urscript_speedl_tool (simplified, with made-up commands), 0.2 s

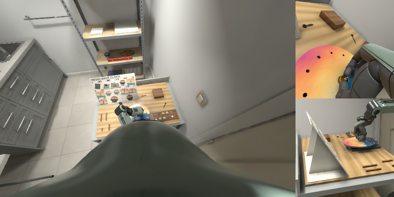R -94 907 386, 1 100 0, 92 -1 39, 6, tips 23 37 129, 24 71 131, 8 54 76, -13 52 68. Base. Camera 968, 0 85 53, 100 0 0

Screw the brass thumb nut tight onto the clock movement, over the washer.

speedl(in_tool([0.000, 0.000, 0.000, 0.00, 0.00, 0.00]), a=5)
rq_move(242)
set_thumb([-0.004, -0.027, 0.010])
set_index([-0.002, 0.028, 0.010])
set_middle([0.000, 0.000, 0.000])
set_ring([0.000, 0.000, 0.000])
set_base([0.000, 0.000, 0.00])
